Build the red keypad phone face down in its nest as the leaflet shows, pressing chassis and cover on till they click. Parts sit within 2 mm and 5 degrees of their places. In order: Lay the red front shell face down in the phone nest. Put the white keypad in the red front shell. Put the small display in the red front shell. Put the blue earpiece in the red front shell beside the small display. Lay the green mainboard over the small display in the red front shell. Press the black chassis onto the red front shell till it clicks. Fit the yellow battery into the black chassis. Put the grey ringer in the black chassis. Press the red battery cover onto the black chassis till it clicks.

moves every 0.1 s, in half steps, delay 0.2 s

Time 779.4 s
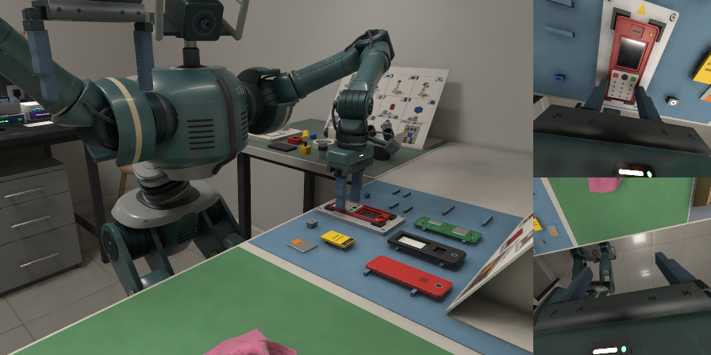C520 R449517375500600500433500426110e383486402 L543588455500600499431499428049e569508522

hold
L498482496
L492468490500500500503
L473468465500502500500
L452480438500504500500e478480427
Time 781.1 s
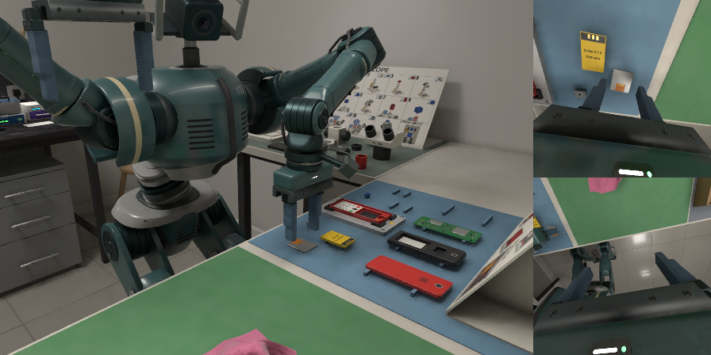C520 R449517375500600500433500426110e383486402 L514587418500600499426499432052e551508480

L502510501
L502522501502502501500
L502530501
L500526500
L500516500
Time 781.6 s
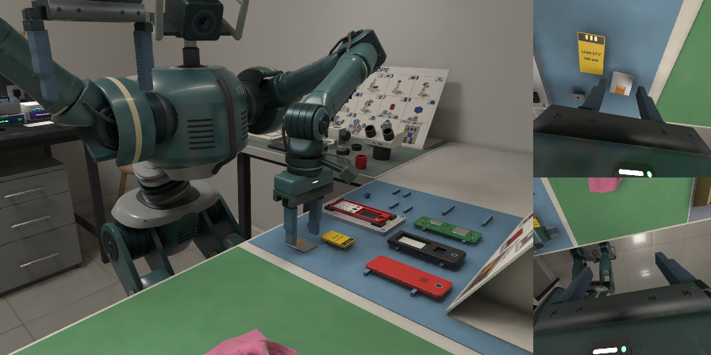C520 R449517375500600500433500426110e383486402 L515590418499600499426499433052e551509479

hold
hold
L500500500500500500484
hold
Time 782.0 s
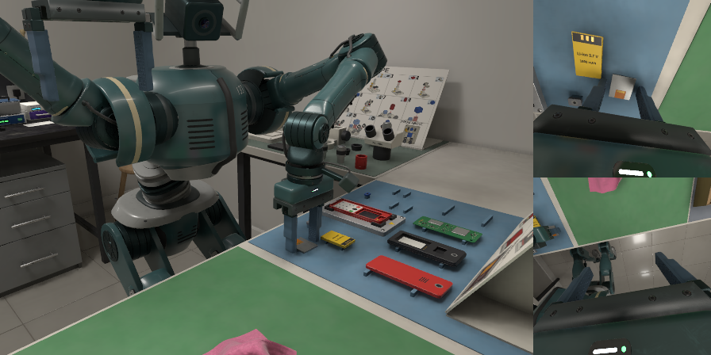C520 R449517375500600500433500426110e383486402 L515593418499600500426499433052e551511478

hold
hold
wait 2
L500480500
L505460503
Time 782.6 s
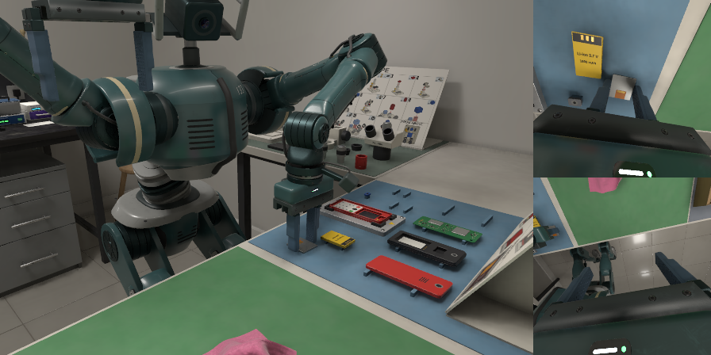C520 R449517375500600500433500426110e383486402 L515593418499600500426499433038e551511478

L528450519500498500500
L553456539500498500500
L575472554500496500500e541478574
L585490560500494500500
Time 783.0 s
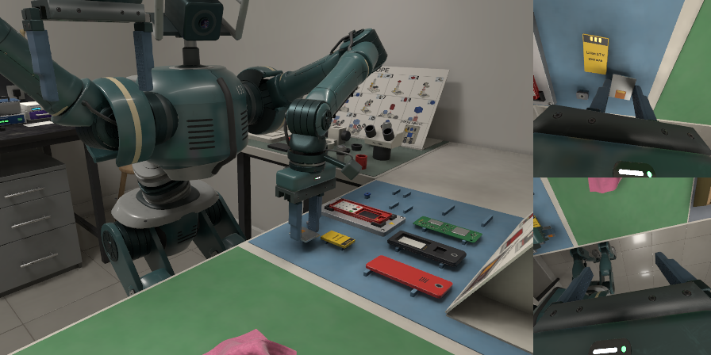C520 R449517375500600500433500426110e383486402 L517586419499600500426499433038e553508482

L587500564500494500500
L587504564501496498500
L588506563501496498500
L583512559500496500500e529510575
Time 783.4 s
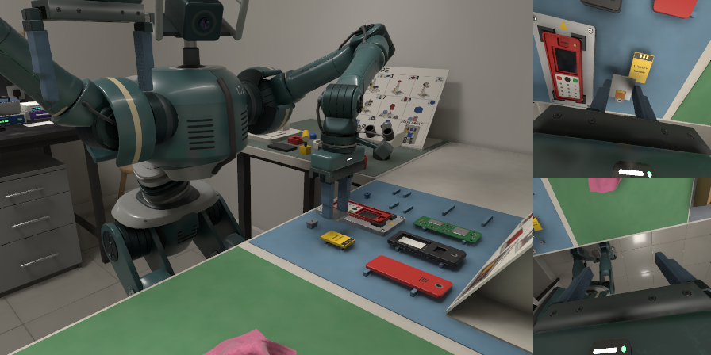C520 R449517375500600500433500426110e383486402 L533583432499600499429498430038e562506499

L565518547502496501500
L543518532
L521514515
hold
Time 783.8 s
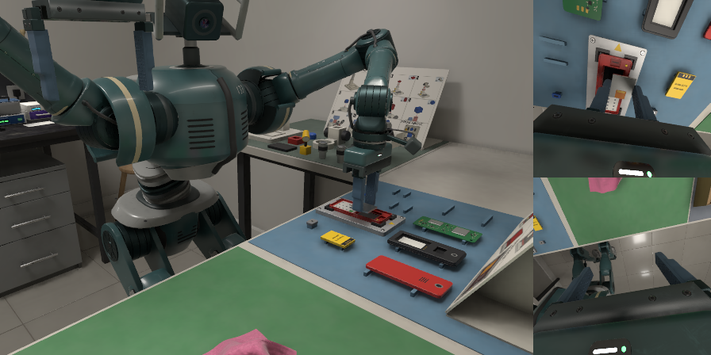C520 R449517375500600500433500426110e383486402 L550585444499600499431498428038e568508515

L500500500
hold
hold
hold
L500506500
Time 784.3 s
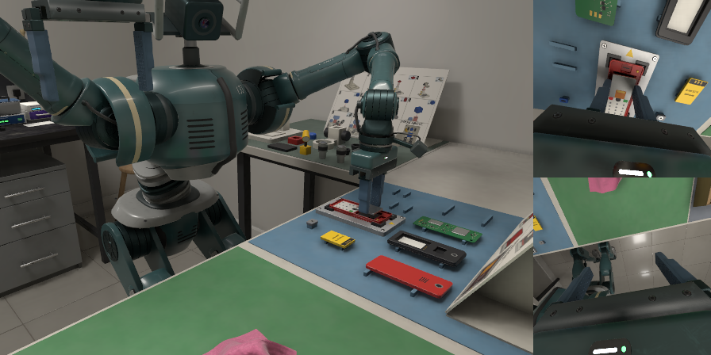C520 R449517375500600500433500426110e383486402 L553587446499600499431499428038e569510517

L501510498
L501510498
L498504499500500500506
hold
hold
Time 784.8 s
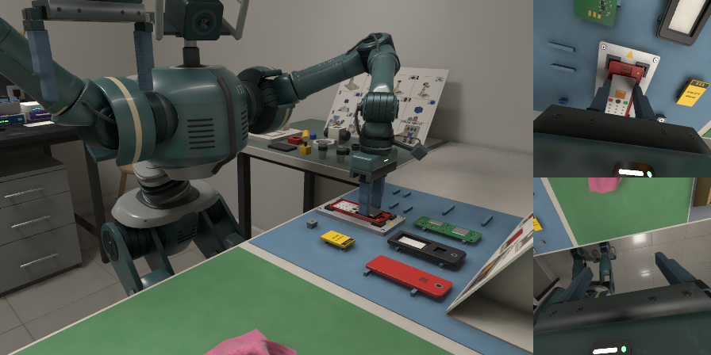C520 R449517375500600500433500426110e383486402 L553588446499600499431499428038e569510516

hold
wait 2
L502484501
L503470509
L510470536
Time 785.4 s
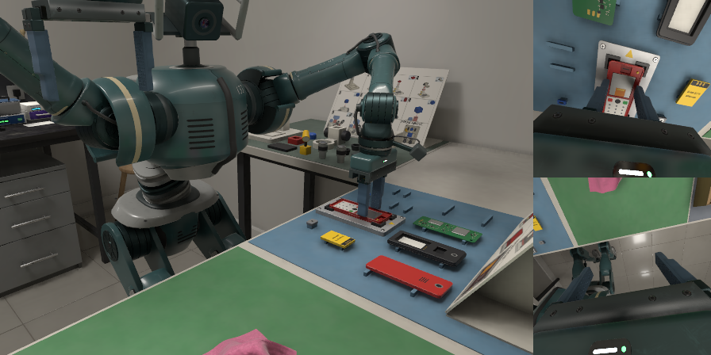C520 R449517375500600500433500426110e383486402 L552588446499600499431499428044e569510516

L515480566500502500484
L521490587e505504593
L522498592500502500500e500512599
L521506590500502500500e497522597
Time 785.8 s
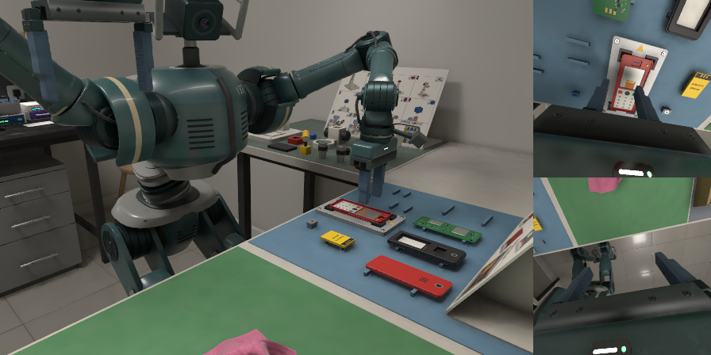C520 R449517375500600500433500426110e383486402 L554583453499600499430499428041e569509525

L520514584e498538591
L515516563e502548572
L510516543e500536543
L505510521
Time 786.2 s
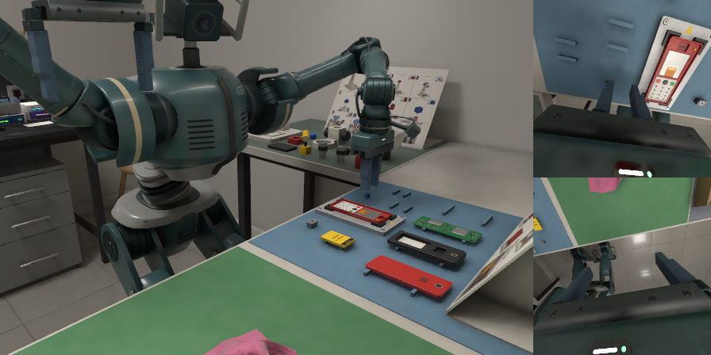C520 R449517375500600500433500426110e383486402 L558584472499600498430498429028e569514546

hold
hold
hold
L498510499500498500500
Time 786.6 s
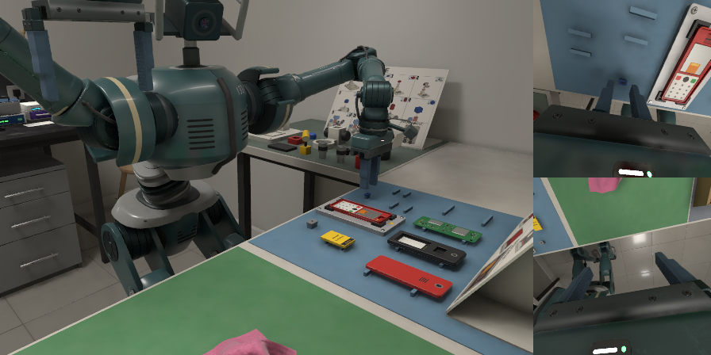C520 R449517375500600500433500426110e383486402 L560586478499600499429499429028e568519552

L499520497500496500500
L498526499500496500500
L500524500
L500514500
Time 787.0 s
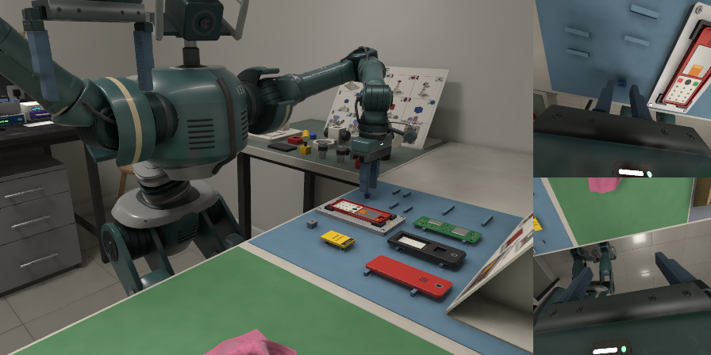C520 R449517375500600500433500426110e383486402 L560589477499600499431499428028e569519552

hold
hold
L500500500500500500485
hold
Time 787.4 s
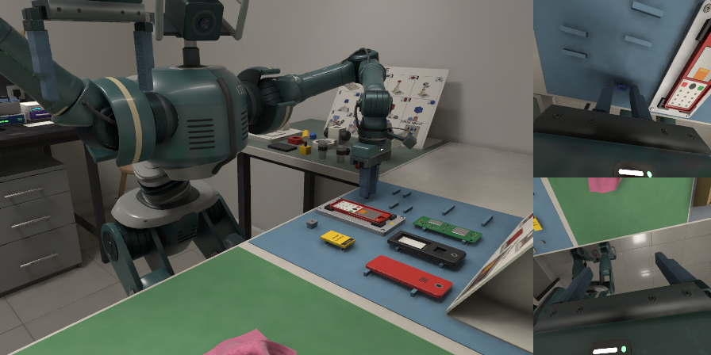C520 R449517375500600500433500426110e383486402 L559591477499600499431499427028e569520551

hold
hold
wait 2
L501482498
L498464492
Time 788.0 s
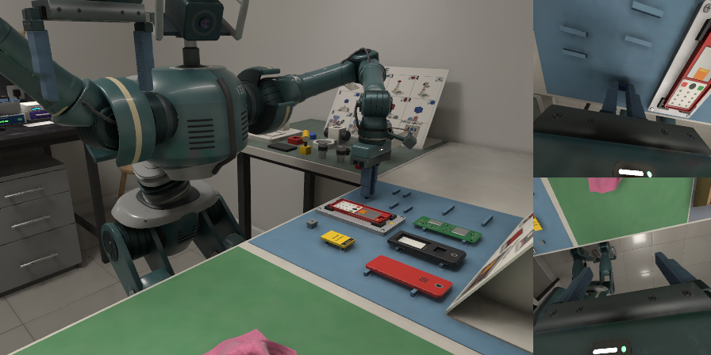C520 R449517375500600500433500426110e383486402 L559591477499600499431499427015e569520551

L497458459
L496468425
L494482402e506464395
L493496396500502500500e501472392
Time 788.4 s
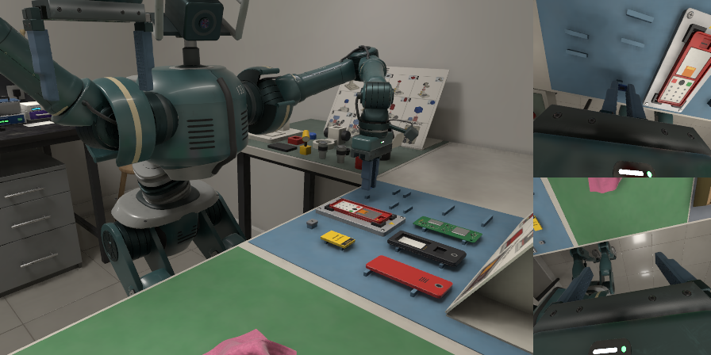C520 R449517375500600500433499426110e383486402 L559585474499600499431499427015e569518548

L493506396e497486391
L494512402e496500400
L495518422e494504423
L496520449
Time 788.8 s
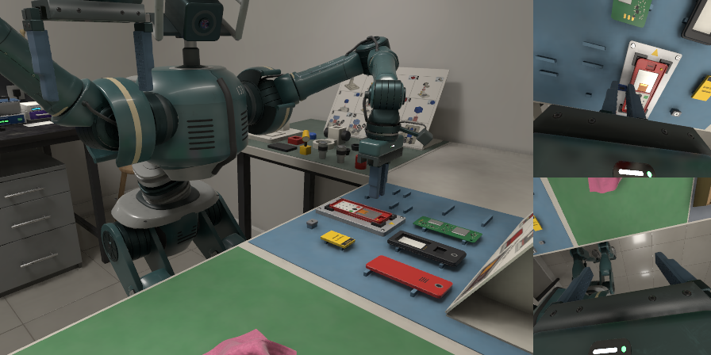C520 R449517375500600500433500426110e383486402 L558584453499600499431499428015e570512526

L499514477
hold
hold
hold
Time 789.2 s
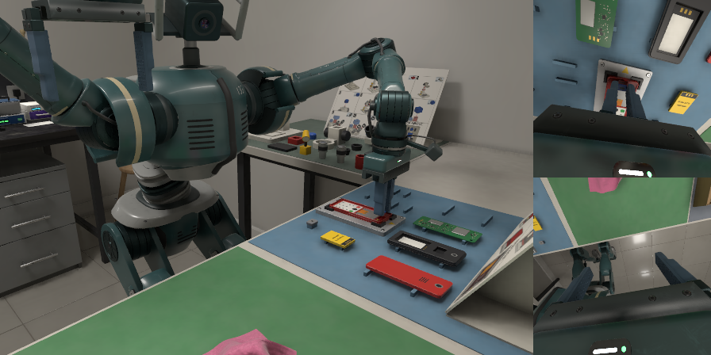C520 R449517375500600500433500426110e383486402 L558587441499600499431499428015e570513513

hold
L501504498
L501510498
hold
L500504500500500500506
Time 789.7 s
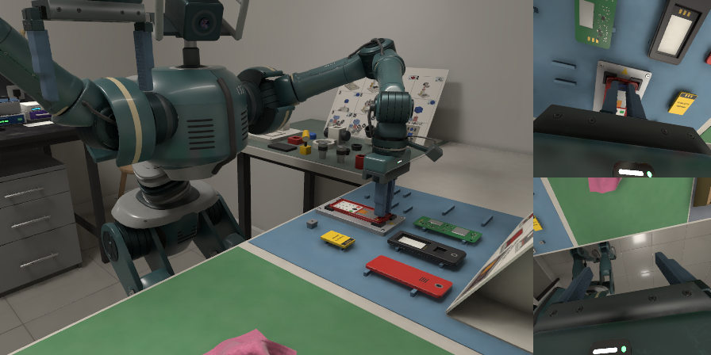C520 R449517375500600500433500426110e383486402 L558587440499600499431499428015e570513513

hold
hold
hold
hold
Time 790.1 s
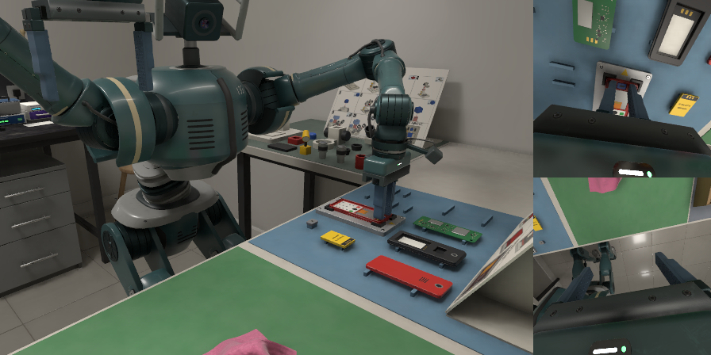C520 R449517375500600500433500426110e383486402 L558588440499600499431499428021e570514513

hold
L502484501
L508470498500500500540
L534470489500500500540
L564480481500500500539
L583492474
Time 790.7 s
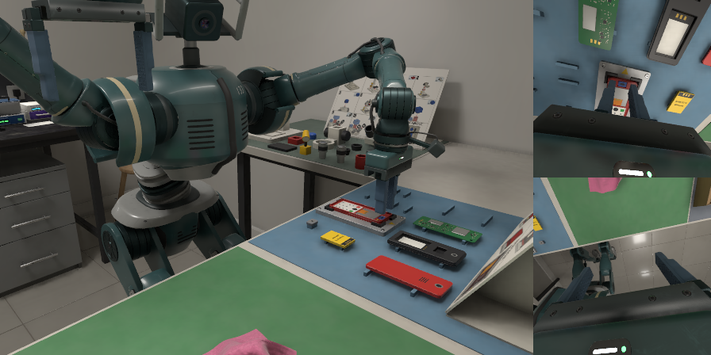C520 R449517375500600500433500426110e383486402 L559584440499600499431499428028e570513514

L587500472
L587508472
L580514475e498520464
L561518481
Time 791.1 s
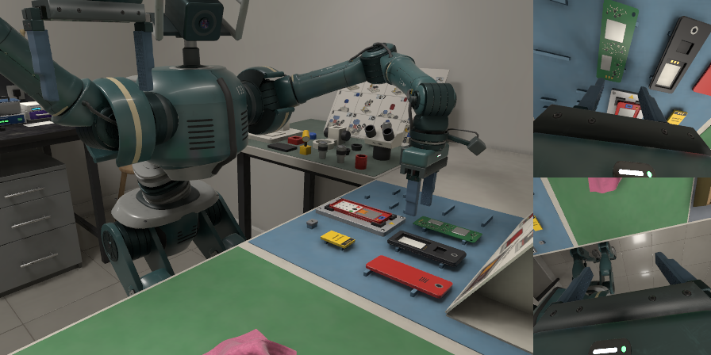C520 R449517375500600500433500426110e383486402 L577583435499600499431499428063e570516510

L540518488
L521512495
hold
L498500499500502500500
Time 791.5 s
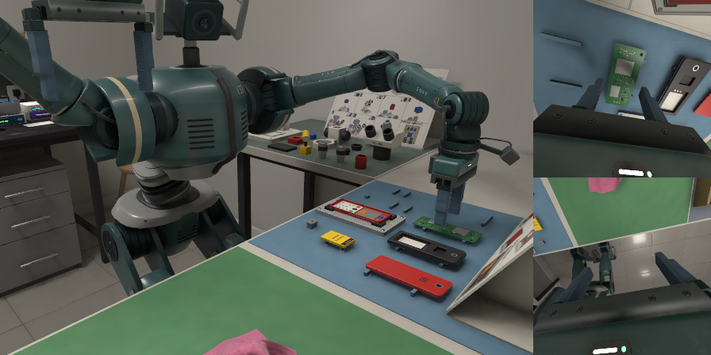C520 R449517375500600500433500426110e383486402 L589586431499600499431499428063e570520505

hold
hold
L498510499
L498520499
